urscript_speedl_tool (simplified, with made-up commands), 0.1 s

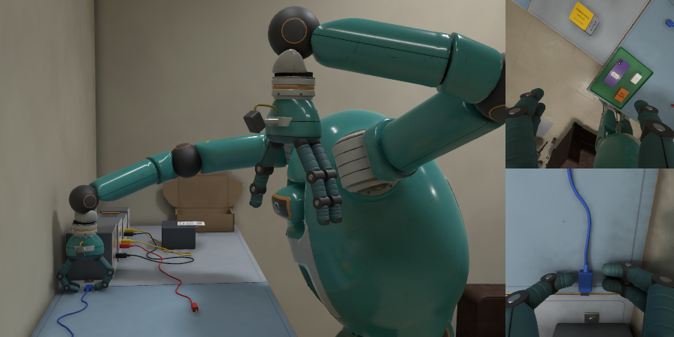R -415 464 1419, 0 100 1, -98 0 -18, 34, tips 0 -28 130, 12 23 131, -12 23 131. L 54 133 796, 0 100 0, -63 0 77, 126, tips 0 75 145, 12 -74 147, -12 -74 147. Base. Camera 1224, 0 10 99, 100 -1 0

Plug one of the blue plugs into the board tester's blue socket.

right: speedl(in_tool([0.000, 0.000, 0.000, 0.00, 0.00, 0.00]), a=5)
right: rq_move(190)
right: set_thumb([0.000, 0.026, -0.005])
right: set_index([0.000, 0.000, 0.000])
right: set_middle([0.000, 0.000, 0.000])
left: speedl(in_tool([0.000, 0.000, 0.000, 0.00, 0.00, 0.00]), a=5)
left: rq_move(0)
left: set_thumb([0.000, 0.000, 0.000])
left: set_index([0.000, 0.000, 0.000])
left: set_middle([0.000, 0.000, 0.000])
set_base([0.000, 0.000, 0.00])
